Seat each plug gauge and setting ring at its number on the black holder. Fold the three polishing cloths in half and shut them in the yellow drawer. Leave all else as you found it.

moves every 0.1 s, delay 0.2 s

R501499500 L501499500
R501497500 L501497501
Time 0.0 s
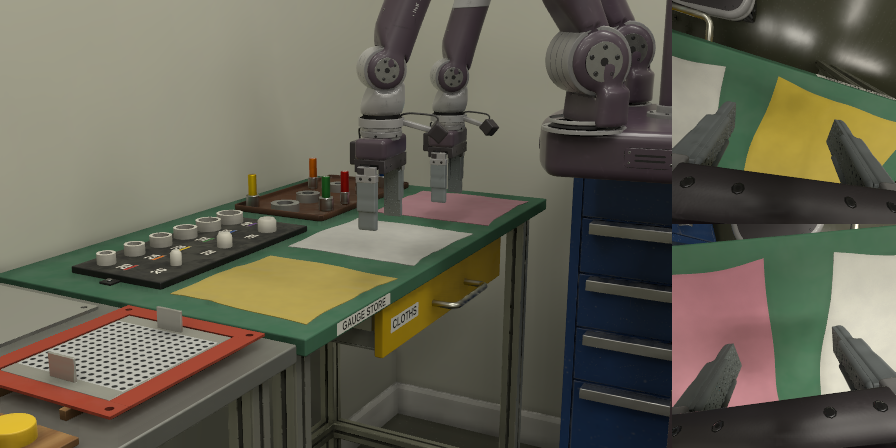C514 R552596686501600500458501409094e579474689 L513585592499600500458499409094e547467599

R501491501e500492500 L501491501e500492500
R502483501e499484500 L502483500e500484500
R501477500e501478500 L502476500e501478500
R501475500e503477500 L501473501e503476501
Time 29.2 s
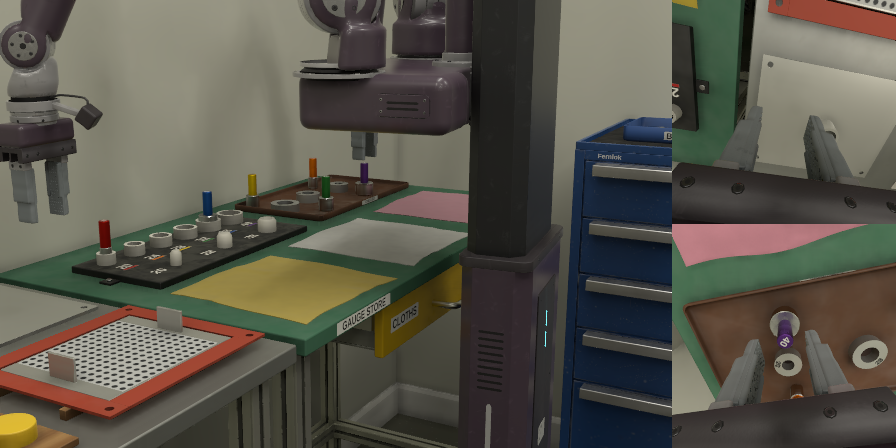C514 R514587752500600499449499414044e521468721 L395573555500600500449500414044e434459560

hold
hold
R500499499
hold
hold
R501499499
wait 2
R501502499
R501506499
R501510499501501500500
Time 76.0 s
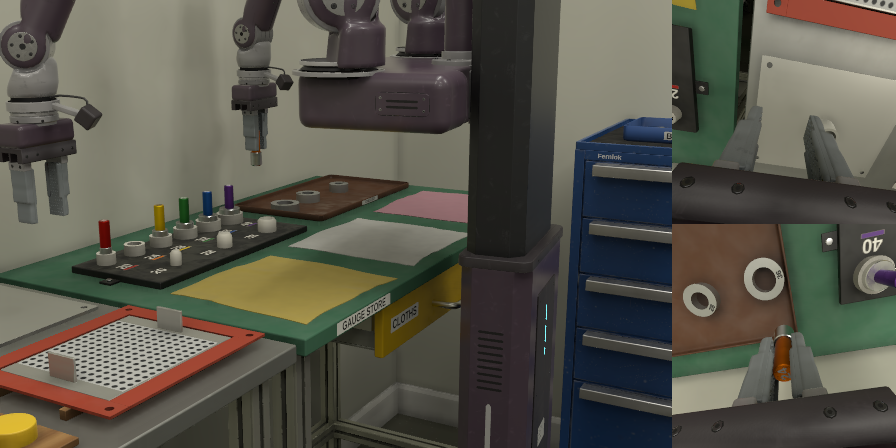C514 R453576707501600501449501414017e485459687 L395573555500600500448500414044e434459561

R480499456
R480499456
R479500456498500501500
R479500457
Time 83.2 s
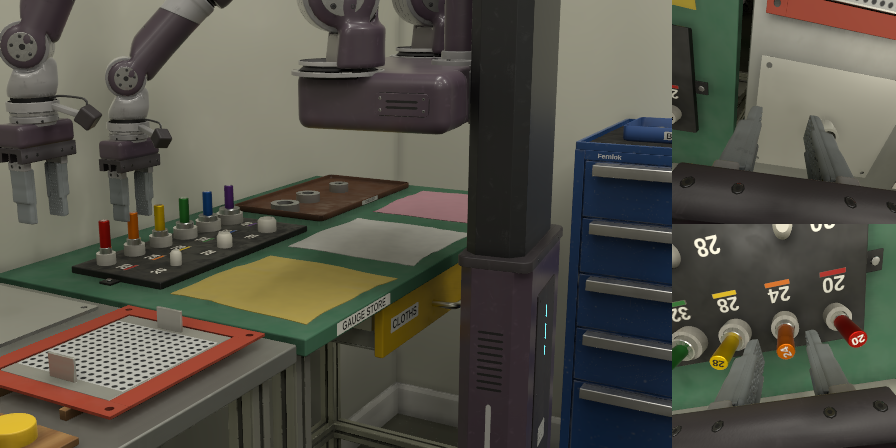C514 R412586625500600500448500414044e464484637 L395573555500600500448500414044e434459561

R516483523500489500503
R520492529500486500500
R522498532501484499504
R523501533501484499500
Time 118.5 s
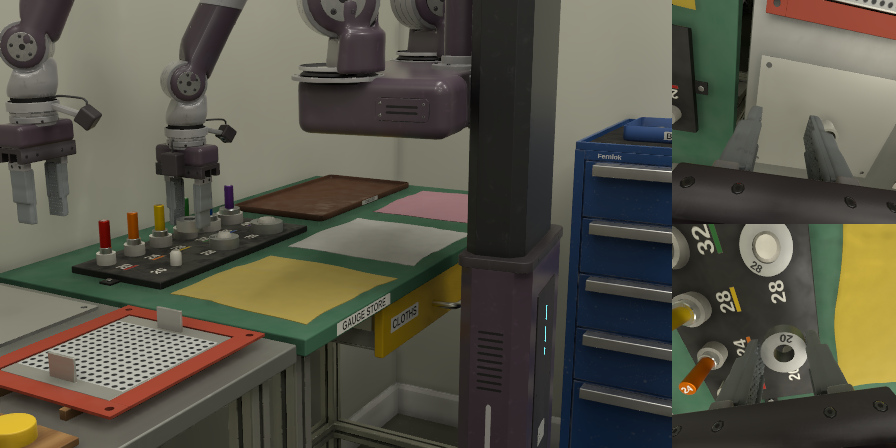C514 R434592611500600501586500449043e474479628 L395573555500600500448500414044e433458561

R497508492
R499507496
R500504499
hold
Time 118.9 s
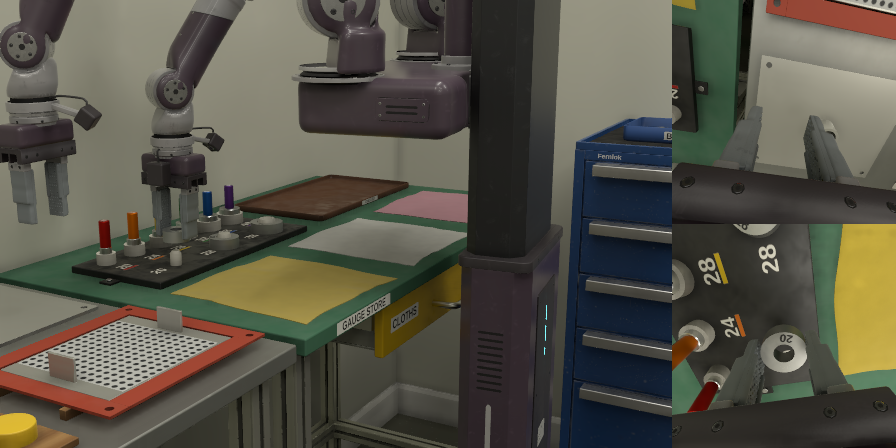C514 R432595607500600501586500449043e473484625 L395573555500600500448500414044e433458561

R501499501
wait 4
R502499501
R502499502
hold
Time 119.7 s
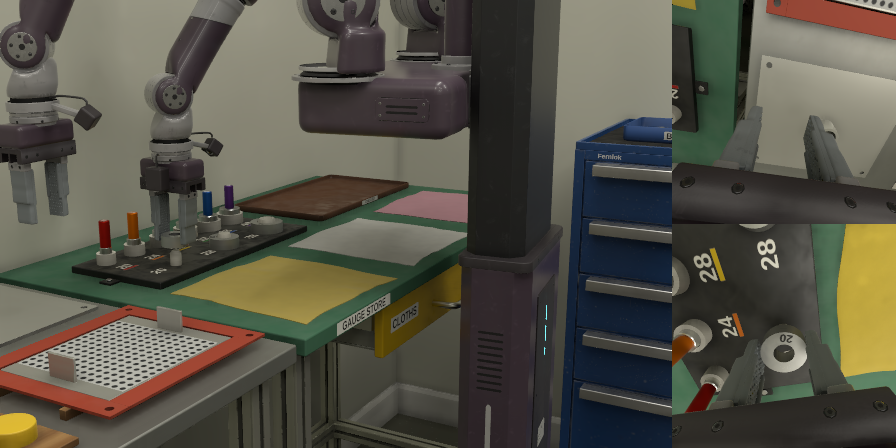C514 R432596607500600501586500449043e473485625 L395573555500600500448500414044e433458561

hold
hold
R501500500
R501502500
R500503500
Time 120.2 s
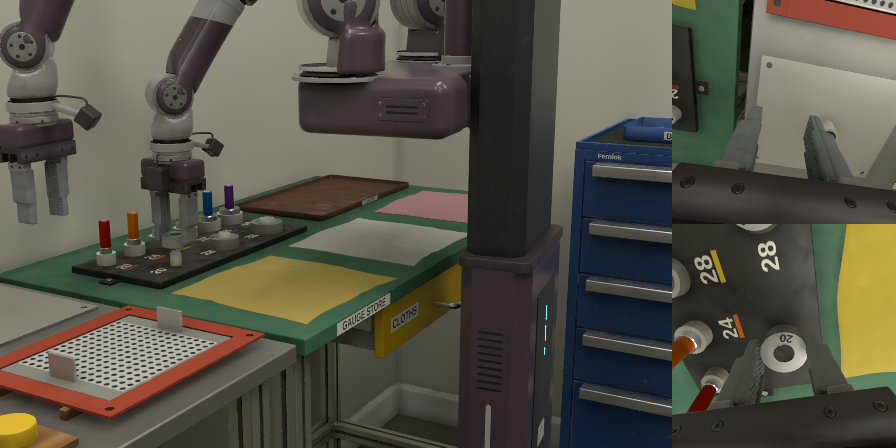C514 R432597607500600501586500449043e473485625 L395573555500600500448500414044e433458561

R500504500
R500504500
R501503501
R502503501
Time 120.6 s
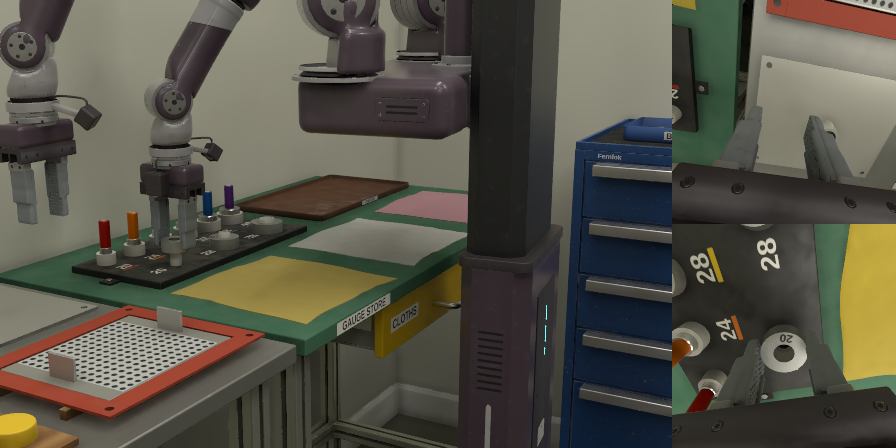C514 R431599607500600501586500449043e472487625 L395573555500600500448500414044e433458561

R502504500
R501504500
R501503501
R501504501
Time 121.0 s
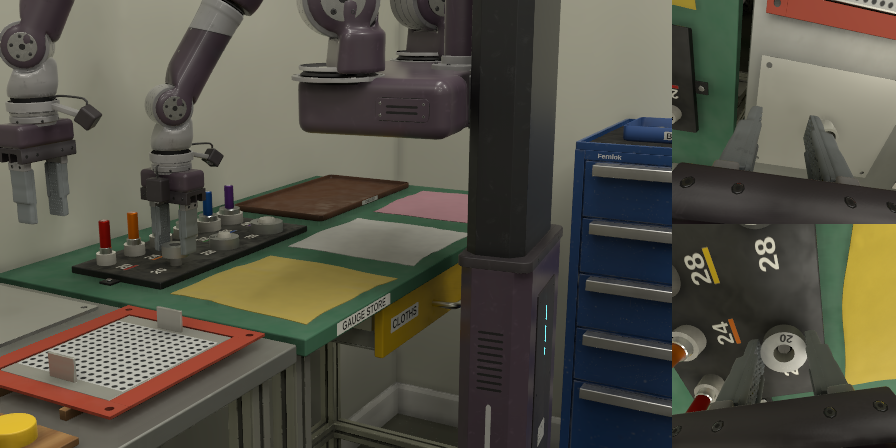C514 R431601607500600501586500449043e472489625 L395573555500600500448500414044e433458561

R501504501
R501503500
R501503500
R501504500
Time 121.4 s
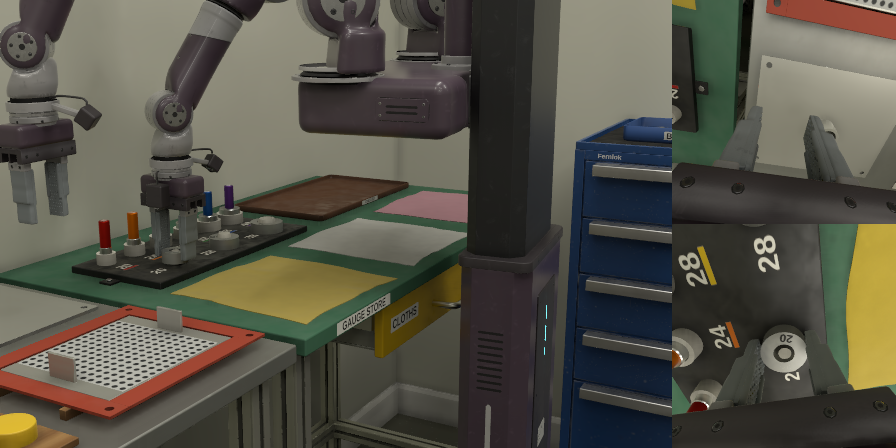C514 R431603607500600501586500449043e471491625 L395573555500600500448500414044e433458561

R501504501
R501499500
hold
R501499501
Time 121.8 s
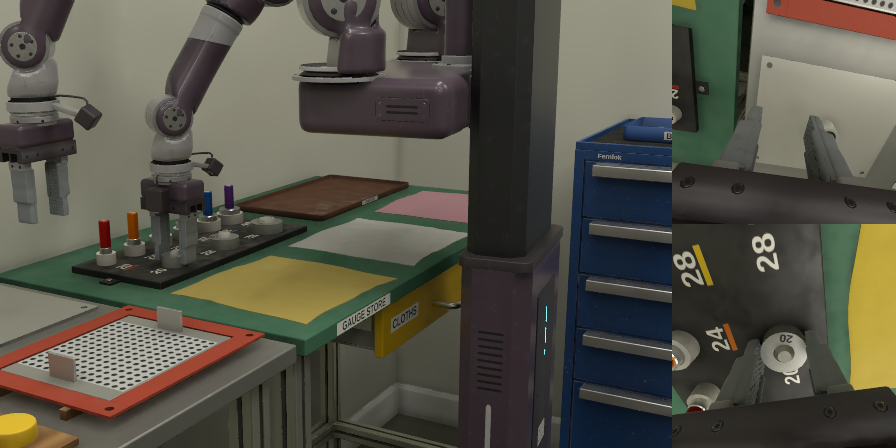C514 R432604607500600501586500449043e471492625 L395573555500600500448500414044e433458561

hold
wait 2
R501499501500500500517
hold
hold
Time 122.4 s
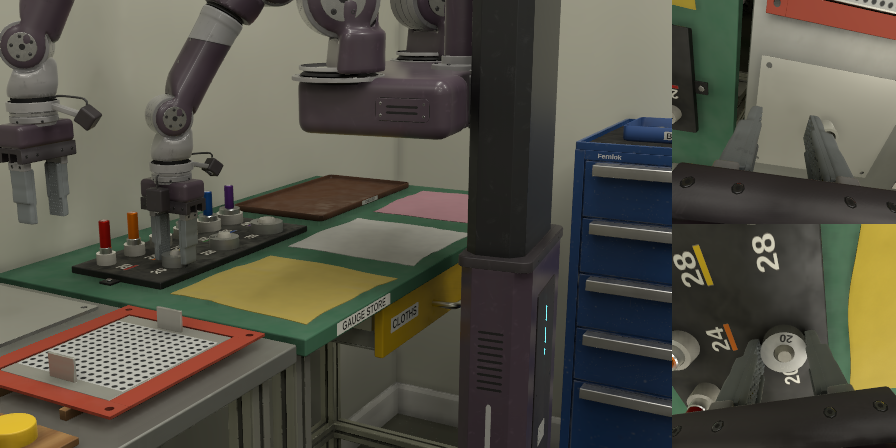C514 R431604607500600501586500449057e471492625 L395573555500600500448500414044e433458561

R502493500
R502484500
R502477500
R501473501
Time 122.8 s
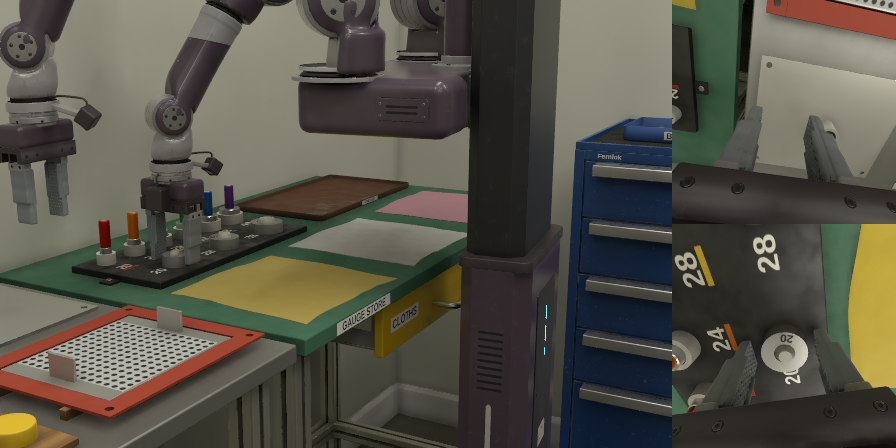C514 R431601607500600500586500449060e472489625 L395573555500600500448500414044e433458561

R501473501
R501475501
R502483501
R502492501
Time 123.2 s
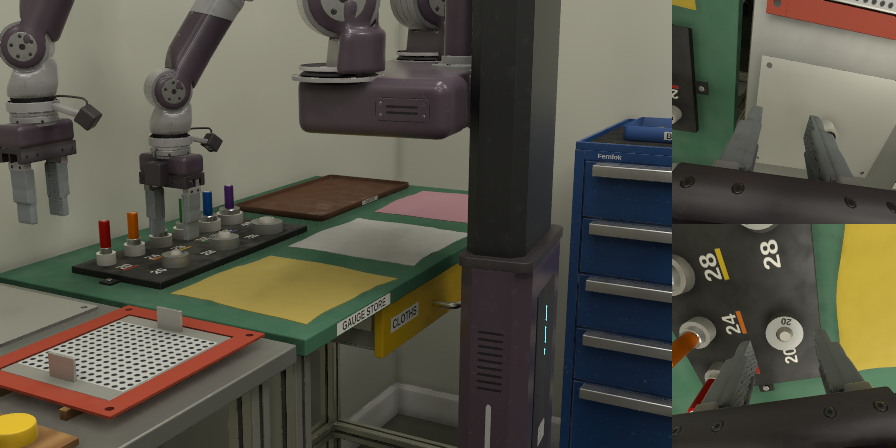C514 R431590607500600500586500449060e474480626 L395573555500600500448500414044e433458561

R501498500
hold
hold
B498500500
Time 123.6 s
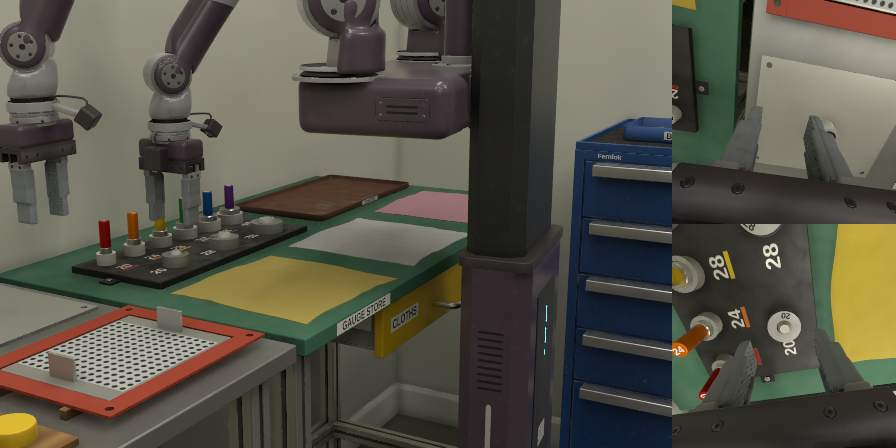C514 R432588607500600501586500449060e474479626 L395573555500600500448500414044e433458561

B492500499
B484500498
B476500497
B469500497
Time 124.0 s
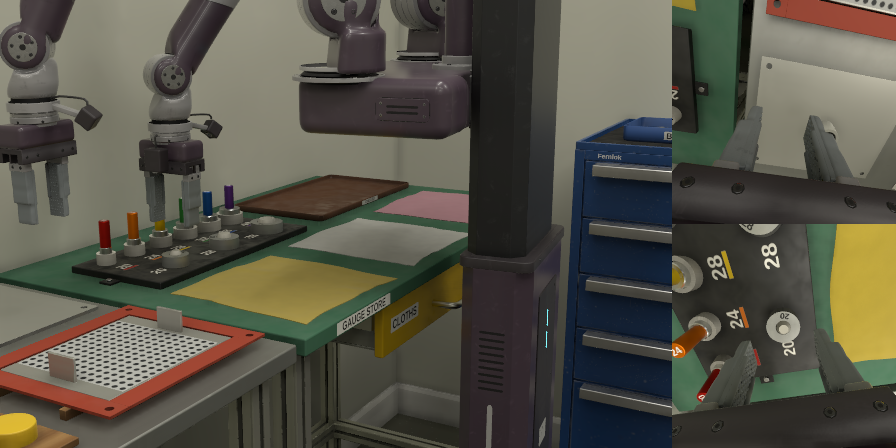C514 R433589606501600500586500449060e477479625 L396574554501600500448500415044e437458559

B462499496
B456499495
B450500494
B444500494
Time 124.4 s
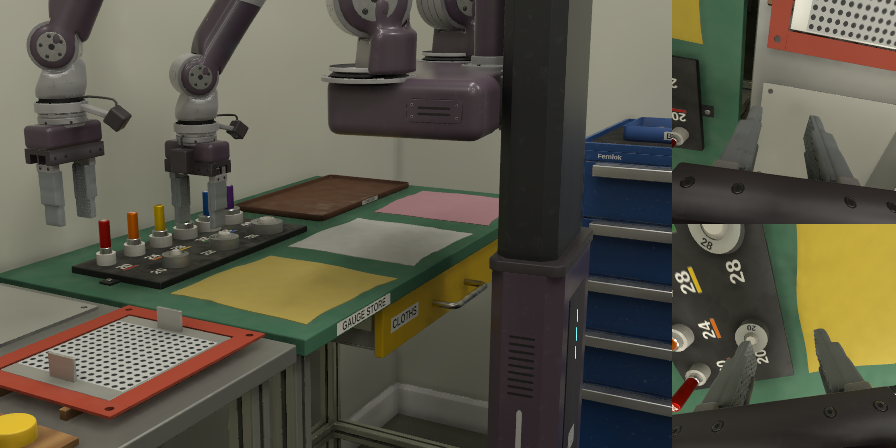C514 R449588600500600501585500448060e492479619 L412573549500600500447500415044e451458554

B440500494
B436500493
B433500492
B430500492
